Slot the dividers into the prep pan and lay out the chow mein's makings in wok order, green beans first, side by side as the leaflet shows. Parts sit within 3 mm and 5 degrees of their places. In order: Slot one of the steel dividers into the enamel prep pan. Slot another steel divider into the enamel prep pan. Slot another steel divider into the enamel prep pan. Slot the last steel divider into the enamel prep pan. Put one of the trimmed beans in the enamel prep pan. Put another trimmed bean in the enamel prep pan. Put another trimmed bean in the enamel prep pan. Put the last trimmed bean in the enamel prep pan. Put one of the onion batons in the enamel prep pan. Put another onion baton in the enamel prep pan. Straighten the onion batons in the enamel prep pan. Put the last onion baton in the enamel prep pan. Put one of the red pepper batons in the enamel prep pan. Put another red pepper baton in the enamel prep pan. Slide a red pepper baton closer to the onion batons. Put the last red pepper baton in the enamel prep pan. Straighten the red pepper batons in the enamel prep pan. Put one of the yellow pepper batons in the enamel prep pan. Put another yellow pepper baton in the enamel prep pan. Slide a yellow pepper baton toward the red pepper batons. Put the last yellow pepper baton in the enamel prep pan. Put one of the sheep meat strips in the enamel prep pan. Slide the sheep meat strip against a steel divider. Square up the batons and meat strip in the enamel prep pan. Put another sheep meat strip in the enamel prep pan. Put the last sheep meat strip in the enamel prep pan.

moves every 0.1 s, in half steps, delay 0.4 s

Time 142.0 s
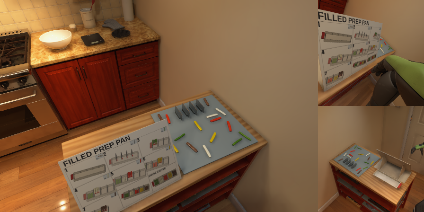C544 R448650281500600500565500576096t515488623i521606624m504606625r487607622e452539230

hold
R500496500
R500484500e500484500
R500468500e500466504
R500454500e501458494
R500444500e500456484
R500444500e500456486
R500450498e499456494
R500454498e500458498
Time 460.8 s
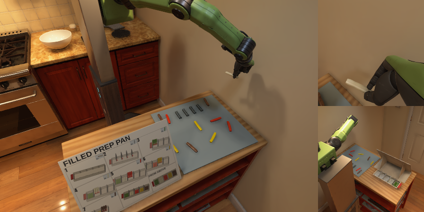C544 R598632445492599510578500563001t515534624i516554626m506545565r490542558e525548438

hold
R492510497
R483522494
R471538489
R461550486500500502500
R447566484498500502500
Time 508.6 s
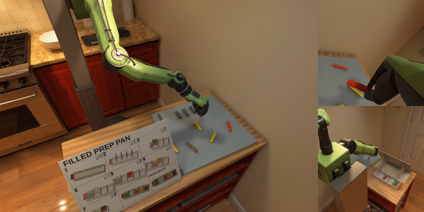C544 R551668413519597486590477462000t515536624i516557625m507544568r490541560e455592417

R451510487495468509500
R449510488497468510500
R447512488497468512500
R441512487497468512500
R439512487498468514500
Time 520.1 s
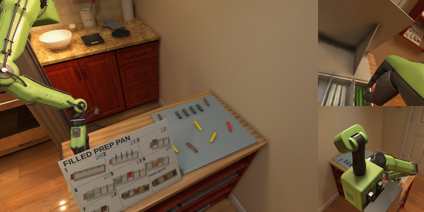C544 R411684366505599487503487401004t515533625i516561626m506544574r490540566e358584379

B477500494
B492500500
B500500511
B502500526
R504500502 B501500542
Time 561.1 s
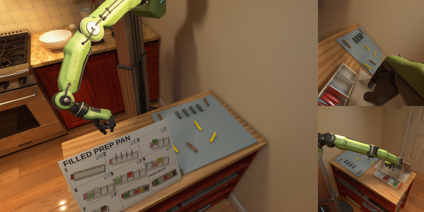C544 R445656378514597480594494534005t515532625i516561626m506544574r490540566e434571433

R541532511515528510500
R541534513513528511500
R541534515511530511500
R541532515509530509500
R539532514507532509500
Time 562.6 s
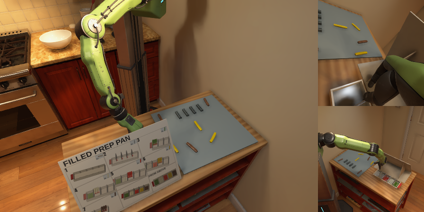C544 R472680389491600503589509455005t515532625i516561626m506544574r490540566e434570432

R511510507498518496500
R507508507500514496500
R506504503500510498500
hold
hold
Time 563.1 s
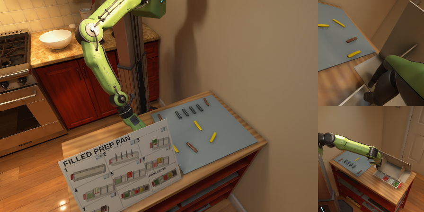C544 R477684392496600504574505433005t515532625i516561626m506544574r490540566e431575436

hold
B500500495
B500500483
R500500502 B500500465
R496500502 B500500450
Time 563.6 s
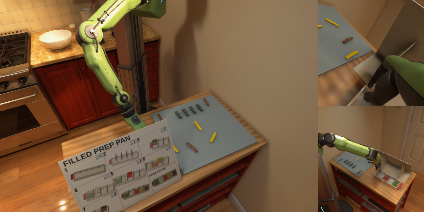C544 R478684392498600504570504429005t515532625i516561626m506544574r490540566e431576437

B500500440
B500500437
R500500500 B500500440
R502500500 B500500449
B500500463
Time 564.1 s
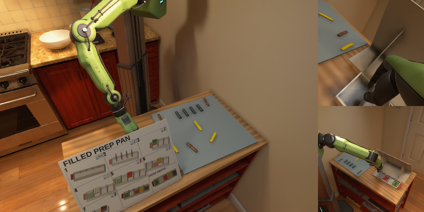C544 R459684394498600505562505422005t515532625i516561626m506544574r490540566e415576444

B500500481
R504500498
hold
hold
hold
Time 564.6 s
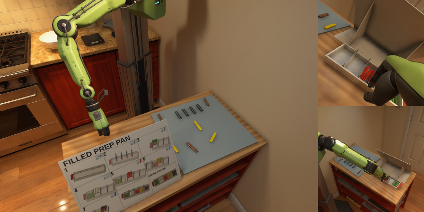C544 R430685400500600504546504411005t515532625i516561626m506544574r490540566e399576456

R500498502
hold
hold
hold
Rt505503500i499506501m500500501
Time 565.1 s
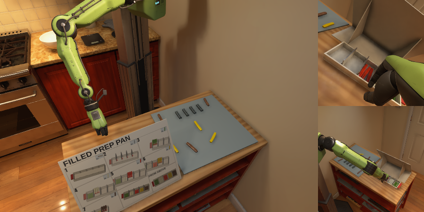C544 R430684400500600504546504411005t515532625i516561626m506544574r490540566e399576456

Rt529516495i498529500m499500516r500499509
Rt546533482i501556491m497531546r498511537
Rt544548467i508566479m496584542r495555553
Rt519553457i508552474m498604511r493597527
Rt492544463i508526482m501577486r494594494
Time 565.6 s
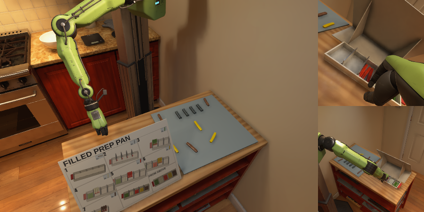C544 R431684400499600505546504411005t518534625i515564626m506544575r490540566e399576456

Rt491523480i506509492m502532482r498547484
Ri505503497m501508493r500513491
Rt498495507i504494506m500475515r501489508
Rt492487515i503482514m501418513r503446517
Rt483481518i502477517m501394474r506405490
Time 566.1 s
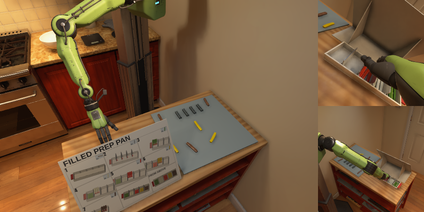C544 R431684400499600505546504411028t561599577i523639602m504646609r483636606e399576456

Rt477482512i501482511m501421444r506414451
Rt482490506i501490505r504454439
Rt490496501i500492504
Rt496497501m500500493
Rt500497501m500501495
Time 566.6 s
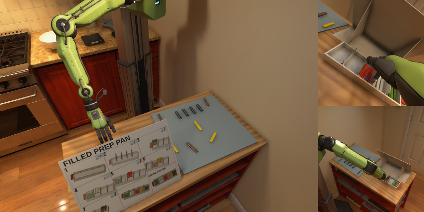C544 R431684400499600505546504411000t547587592i529621616m505552605r488562612e399576456

R500504500498500498500t500497501r500500499
R498510498496500496500t500498500i500499500
R498520500493502493500
R500532500491502493500t500500499
R502542502488502497500
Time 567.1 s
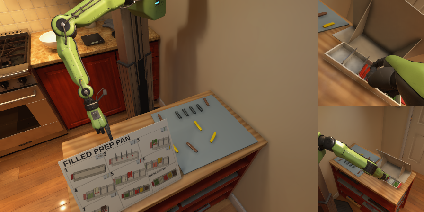C544 R431684400500600504546504411000t533579595i529611621m505540565r490538559e399577457

R504548502488502503500
R506548503489502507500
R506542501491502507500
R504534500493502507500
R502524502
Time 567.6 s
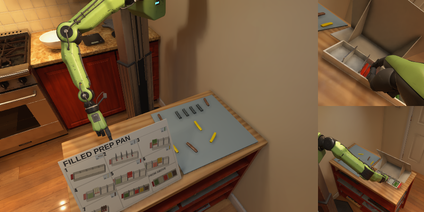C544 R431693400504600497545495411000t533578594i529610621m505540564r490538559e400591466

R502514502498500504500
hold
hold
hold
hold
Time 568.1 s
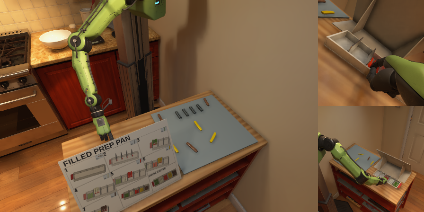C544 R431702400498600490544492410000t533578594i529610621m505540564r490538559e405601471

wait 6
R500498502i500499501
hold
hold
hold
Ri500500499
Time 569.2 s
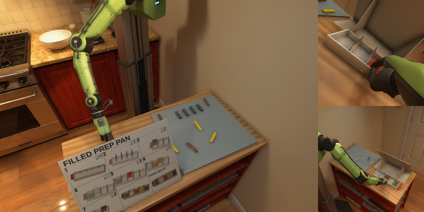C544 R431702400498599490544492411000t533578594i529610621m505540564r490538559e405601471

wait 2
Ri499499500
R500498502i499498501
hold
Ri500497501
Ri500499501
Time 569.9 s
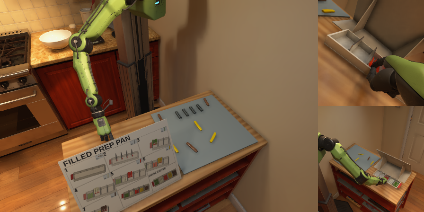C544 R431702400498599490544492411000t533578594i529611621m505540564r490538559e405601471

R496500500498496502500
R492500497496490504500
R489500495494486503500
R489502495493486505500i500499500
R492502495496490504500
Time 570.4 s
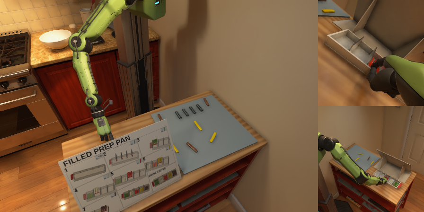C544 R431702400497599489545492411000t533578594i528609622m505540564r490538559e405601471

R498500498498496502500
hold
R500500502
R500498502i501500500
R500494502
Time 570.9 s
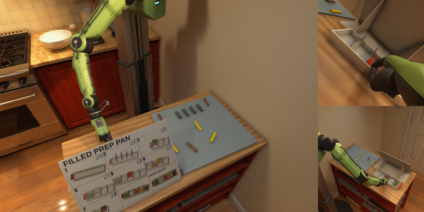C544 R429702398496599485554489417000t533578594i529609622m505540564r490538559e406602470

R498488500502500498500
R498482500i500501500
R500474500504498496500
R500468500507498495500
R498462498507498495500
R498458498509496495500
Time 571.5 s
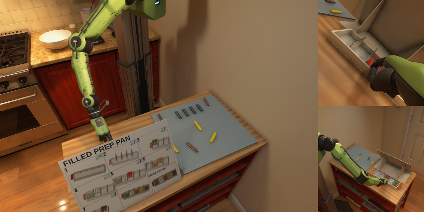C544 R428700398496599486554490416000t533578594i529609622m505540564r490538559e404599469

R498468500508498497500
R500484500
hold
hold
R500498502
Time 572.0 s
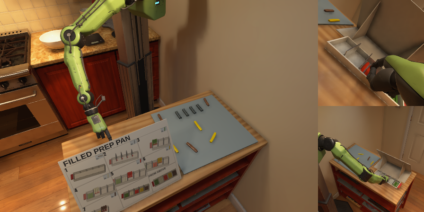C544 R428691398500600493556494417000t533578594i529610621m505540564r490538559e400587463

R498490500502498498500
R498480498506498497500
R500468498511498495500
R504464498513500495500
R510480497508506505500
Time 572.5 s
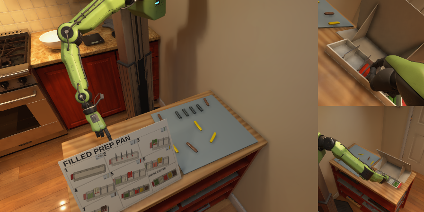C544 R428689398501600495556495417000t533578594i529610621m505540564r490538559e399586462

R514496498499512512500
R512504499494514513500
R508504499493512511500
R506504501495510508500
R504502500497506506500
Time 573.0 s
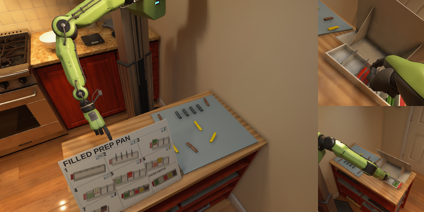C544 R430684397499600501553501415000t533578594i529610621m505540564r490538559e400577456

R502502500
R502502500500502500500
hold
R500498500500500500500
hold
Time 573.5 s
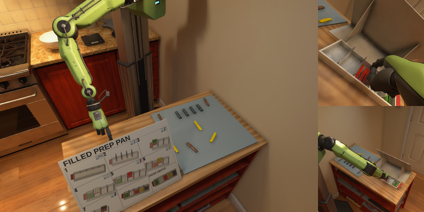C544 R431685397492600497546501411000t533578594i529610621m505540564r490538559e399578457

R500500500
R500508498498500498500
R498516498496500496500
R496526498495500493500
R496536500493500493500
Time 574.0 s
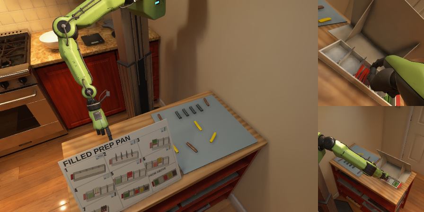C544 R431685397492600498546501411000t533578594i529610621m505540564r490538559e399578457

R500544500490502499500
R504548500492502503500
R504544502493502505500
R504538500495502506500
R502528500495500506500
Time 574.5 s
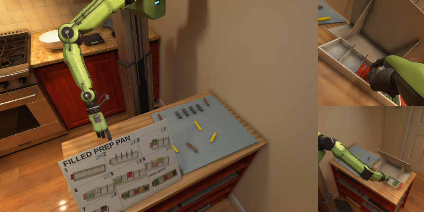C544 R430693396497600492545494411000t533578594i529610621m505540564r490538559e401591465

R502520500498500504500
R502510500
hold
Ri500499500
hold
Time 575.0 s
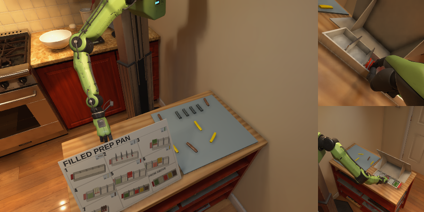C544 R431702397492599487544492411000t533578594i529610621m505540564r490538559e407602470

hold
R500500504i500499500
R502500504
Ri500498501
R502500504
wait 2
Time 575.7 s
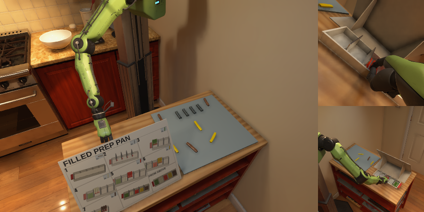C544 R431702396492599487544491411000t533578594i529611621m505540564r490538559e407603470

Ri501498501
hold
R499498506i501498501
R499494506502500500500
R500486504
R498478504504500500500
R498470504504500498500i500500499
R500462502504498498500i500501499
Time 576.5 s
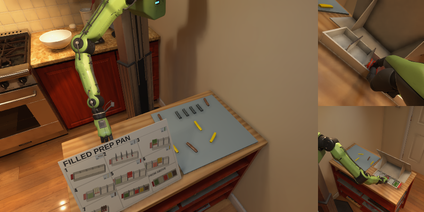C544 R432702396493599487544491411000t533578594i529610622m505540564r490538559e407602470

R500458500506498501500
R500460498506498501500
R500474500
hold
hold
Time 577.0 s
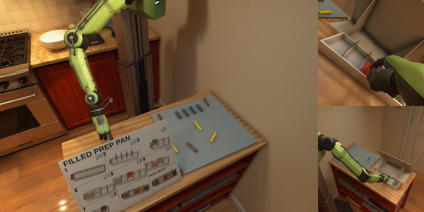C544 R431695397493599490545494411000t533578594i529609621m505540564r490538559e403595467

hold
R498490498502500500500
R496480498504498500500
R498470500508498501500
R502468502510500501500
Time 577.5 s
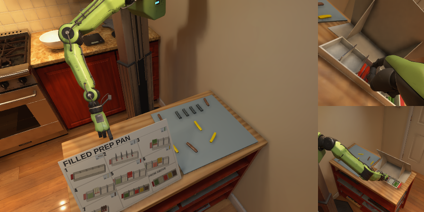C544 R431690397493599492545496411000t533578594i529609621m505540564r490538559e400588463

R499480510511500495500
R496494516511500491500
R494502513509500491500
R497504510505500492500
hold
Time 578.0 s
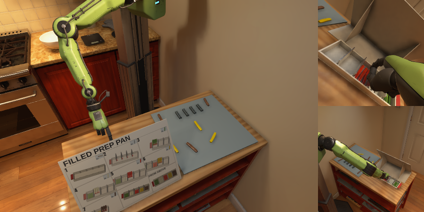C544 R431684397494600499546502411000t533578594i529609621m505540564r490538559e400577456

R500500502500500498500
R500500500
hold
hold
R498506500498500498500
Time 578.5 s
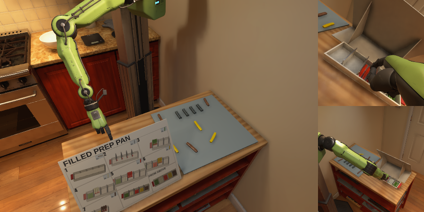C544 R430684400500600504546503411000t533578594i529609621m505540564r490538559e399577457

R498514498496502496500
R498526500493502493500
R500536500491502495500
R502544502488502501500
R504548502487502505500
R504546502489502507500
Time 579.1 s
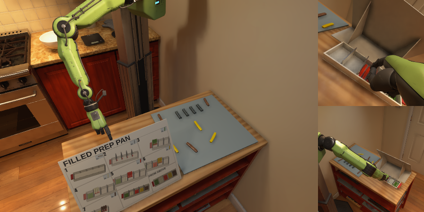C544 R430687399502600501546500411000t533578594i529609621m505540564r490538559e399582461

R504538500493502507500
R504528500495502508500
R502520500
R500510500
hold
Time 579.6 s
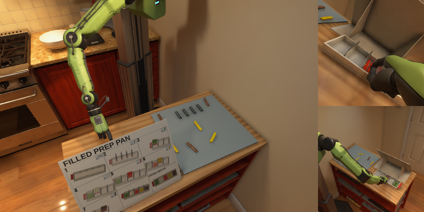C544 R431699400500600492544492411000t533578594i529609621m505540564r490538559e403598470

hold
R498502500498496502500
R494502497498492504500
R491500495496490504500i499500501
R491500495496490504500
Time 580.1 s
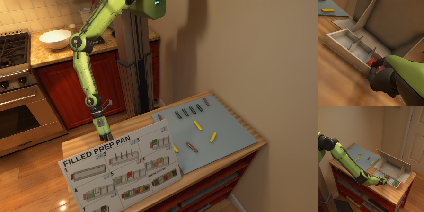C544 R431702400498599490544492410000t533578594i529610621m505540564r490538559e405601471

hold
R498500502500498502500i499500500
R500500502i500499500
Ri500498500
R500498502
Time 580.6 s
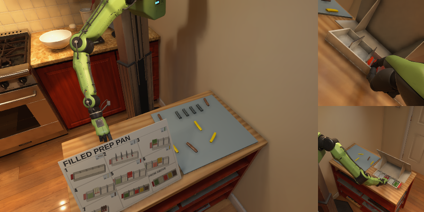C544 R429702398496599486551490414000t533578594i529611621m505540564r490538559e406602471

R500492502
R500486500502500498500
R498480500504500496500
R498470500504498496500
R500464498506498497500
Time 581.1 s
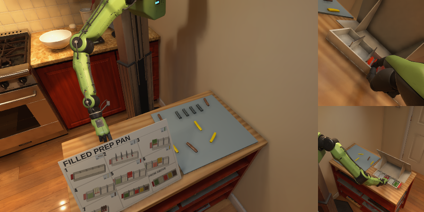C544 R429702398496599486551490415000t533578594i528610621m505540564r490538559e405601470

R500460498508498497500
R498460498510498497500
R500474500506498497500
hold
hold
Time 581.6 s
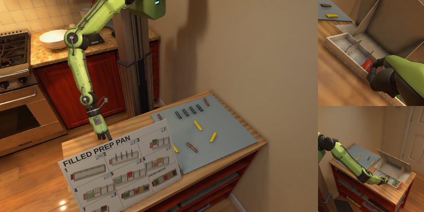C544 R429695398499600491552493415000t533578594i528609621m505540564r490538559e401591466

hold
R498490498502498498500
R496480498506498499500
R498470498510498497500
R502466496512498497500
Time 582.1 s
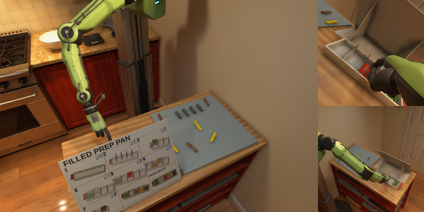C544 R429690398500600494552495415000t533578594i528609621m505540564r490538559e400587464

R509478495508504505500
R511492495499510512500
R510500497494510513500
R506502499493508511500
R504504498495508508500
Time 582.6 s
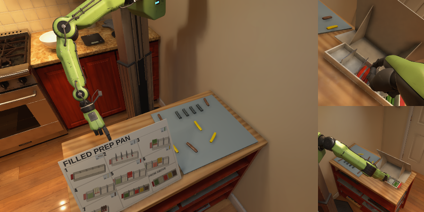C544 R429684397501600502553501415000t533578594i528609621m505540564r490538559e399577457

R504504500495506506500
R502502500
hold
hold
R498506498498500496500
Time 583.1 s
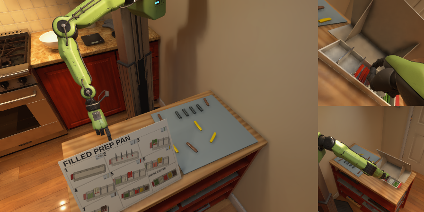C544 R430684396491600497545501411000t533578594i528609621m505540564r490538559e399578457

R498514498497500494500
R496526500495500493500
R498538500493502491500
R502546502492502495500
R504548502492500501500
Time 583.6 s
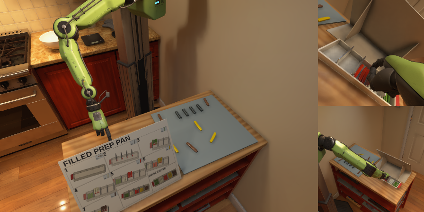C544 R430686396493600496545499411000t533578594i528609621m505540564r490538559e399581459

R504546502491502505500
R504538500495502506500
R504528500497502506500
R502518500498500504500
R502510500
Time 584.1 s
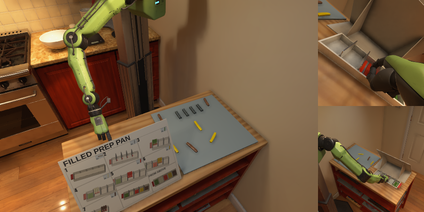C544 R430698396495599489544492411000t533578594i528609621m505540564r490538559e404597468

hold
Ri501500500
hold
hold
R500500504
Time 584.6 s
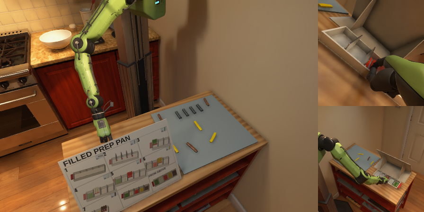C544 R431702396493599487544491411000t533578594i528610621m505540564r490538559e407603470

R499500506i500499501
R499500508
R499498508502500500500
Ri501497501
R499500506i501498501
Ri501497501
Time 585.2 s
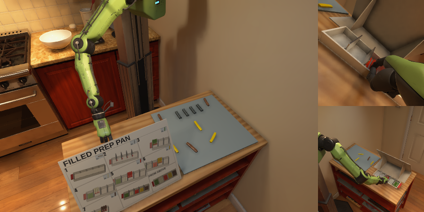C544 R431702396493599487544491411000t533578594i529611621m505540564r490538559e407603470

hold
R500496504i501497501
R500492504502500500500i501497501
R500486502i500497501
R498480502502500500500i500499500
R498470502504500498500i499501500
